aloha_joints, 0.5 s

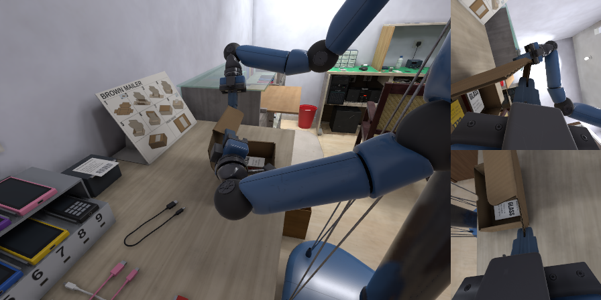R joints 6 23 74 34 -110 -95, 532 -145 992, -18 55 -82, 98 16 -11, 2. L joints 15 -4 75 98 -85 -42, 456 91 1010, 39 -91 10, -39 -6 92, 2. Torso joints 827. Base. Camera 266 567 1266, 34 -79 -51, -93 -37 -3
[0.268, -0.070, 1.306, 1.714, -1.477, -0.740, 0.02, 0.103, 0.399, 1.299, 0.591, -1.915, -1.661, 0.02, 0.827, 0.000, 0.000, 0.000]

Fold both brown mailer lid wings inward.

[0.266, -0.069, 1.301, 1.719, -1.477, -0.747, 0.32, 0.104, 0.403, 1.290, 0.596, -1.918, -1.662, 0.00, 0.827, 0.000, 0.000, 0.000]
